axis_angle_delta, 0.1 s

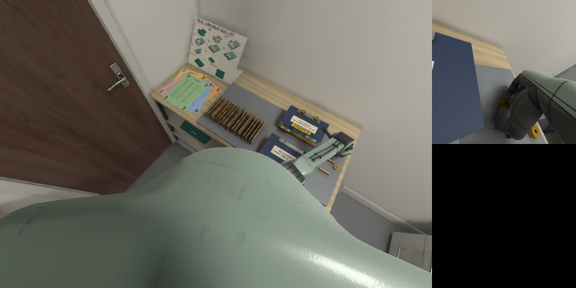R 537 -583 809, 0 0 -100, 36 -93 0, 9, tips 22 35 127, 24 75 130, 8 53 86, -13 48 76. Base. Camera 90 11 1627, 42 8 -90, 18 -98 0

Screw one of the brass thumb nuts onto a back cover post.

position: 0.0 0.0 1.4; gripper: 0.0; thumb: 0.1 1.0 -0.3; index: 0.2 -1.0 -0.4; middle: 0.0 0.0 -0.4; ring: 0.0 0.0 -0.2
base: 0.0 0.0 0.0
